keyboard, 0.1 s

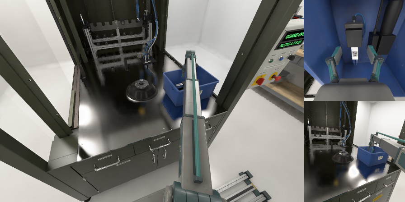R 311 676 1020, 0 100 0, 36 0 -93, 72. Camera 801, 0 69 73, 100 0 0

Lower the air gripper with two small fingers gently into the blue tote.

> r22 z24
